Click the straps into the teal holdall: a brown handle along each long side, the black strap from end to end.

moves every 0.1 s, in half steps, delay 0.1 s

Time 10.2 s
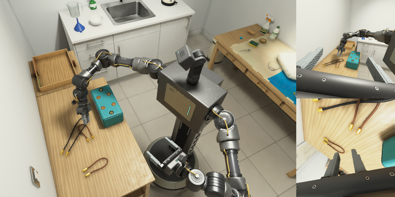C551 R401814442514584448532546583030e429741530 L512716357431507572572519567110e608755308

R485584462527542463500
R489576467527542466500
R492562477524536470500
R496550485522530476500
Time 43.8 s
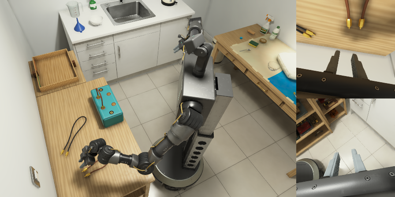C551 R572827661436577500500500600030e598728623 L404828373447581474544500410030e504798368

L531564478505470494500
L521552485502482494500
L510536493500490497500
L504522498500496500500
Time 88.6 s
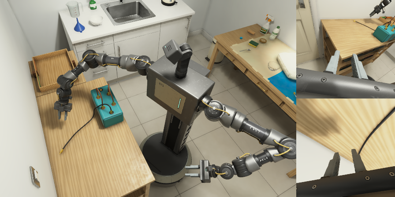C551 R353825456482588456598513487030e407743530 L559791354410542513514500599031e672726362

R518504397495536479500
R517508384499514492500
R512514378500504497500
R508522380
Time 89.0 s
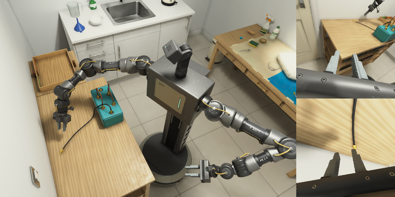C551 R357827430485589458594500466030e404748506 L559791354410542513514500599031e672726362

R505536398
R502544420
R496548450
R494546474
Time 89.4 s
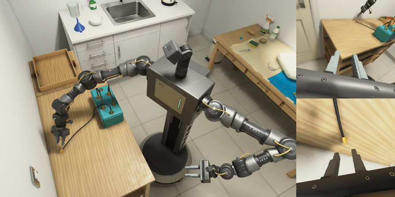C551 R358834413485589458594499466030e406753489 L559791354410542513514500599031e672726362

R494536491
R498524499
R500512500
hold
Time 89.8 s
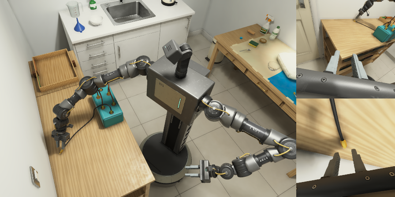C551 R357842411485589458594500466030e409757481 L559791354410542513514500599031e672726362

hold
R497514500499500502500
R494530498
R494542498
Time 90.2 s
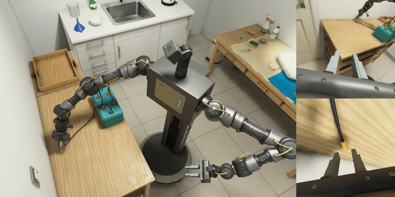C551 R357845411484589457594500466030e410759479 L559791354410542513514500599031e672726362

R498542499
R500534500
R500522500
R500514500
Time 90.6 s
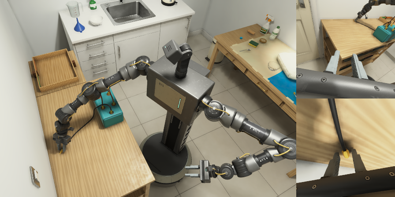C551 R356852410484589457594500466030e413763474 L559791354410542513514500599031e672726362

hold
R500502500
hold
R500500500500500500469
hold
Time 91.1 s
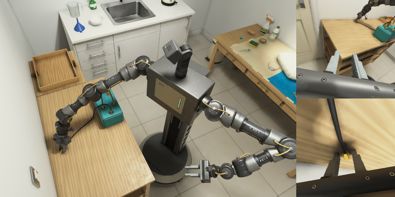C551 R356853410484589457594500466030e414764472 L559791354410542513514500599031e672726362

hold
hold
hold
hold
R503482500
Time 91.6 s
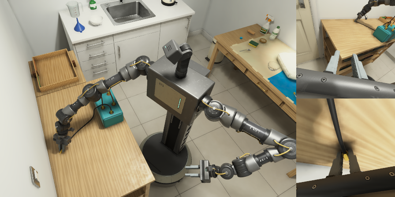C551 R356853410484589457594500466015e414764472 L559791354410542513514500599031e672726362

R503460500
R506434499
R510416503500498500500e468448558
R510394507498488506500e465438569
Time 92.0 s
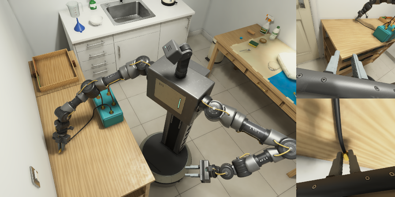C551 R357845410484589457594500465015e411760479 L559791354410542513514500599031e672726362

R511382513499476512500e471432570
R512374521500464517500
R512376531499454522500
R511378543498450526500
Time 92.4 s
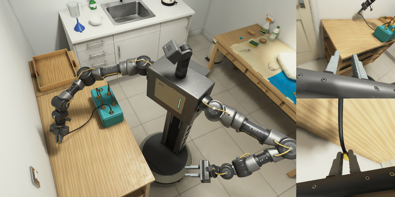C551 R359821413483587454598509481015e404746494 L559791354410542513514500599031e672726362

R511384550499450529500
R513390561498448530500
R514396572498446533500
R514404582500446534500
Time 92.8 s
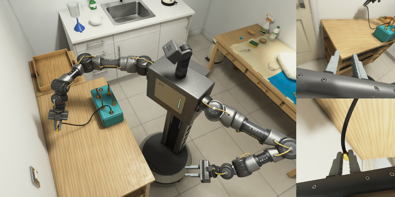C551 R362793425483582446592533521015e404732519 L559791354410542513514500599031e672726361

R517414589499446536500
R520428596499448536500
R522438600497448538500
R524448604499448539500
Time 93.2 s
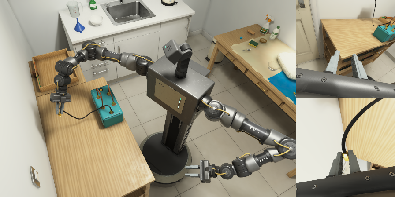C551 R366776445483577439566555552015e411728542 L559791354410542513514500599031e672726361

R527456606498450540500
R528466607498452540500
R532476610498452543500
R534486606498454543500e574514588
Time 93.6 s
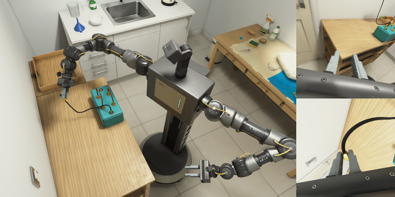C551 R371768465484572433530568567015e421728559 L559791354410542513514500599031e672726361

R537494606498456543500e579522582
R539502603497456545500
R542510599499456546500
R545516592498458548500
